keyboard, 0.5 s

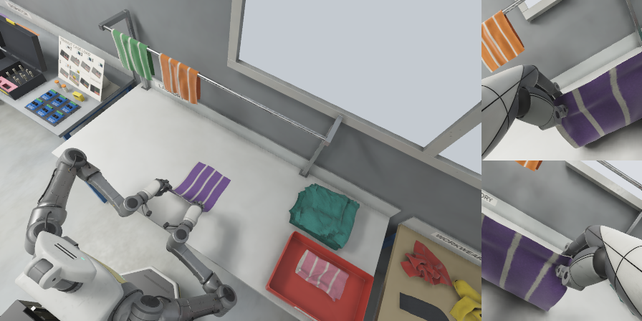R -94 1316 524, 14 84 53, 43 -53 73, 0, tips 20 58 129, 26 65 137, 6 57 134, -11 54 131. L -259 1316 622, 38 84 38, -42 53 -74, 0, tips 20 -57 129, 26 -64 137, 7 -58 134, -11 -54 132. Base. Camera 1461, 9 84 53, 99 -11 0

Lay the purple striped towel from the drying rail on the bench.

R> a20 f58 s35 k6 j4 L> a21 f57 s35 k7 j4
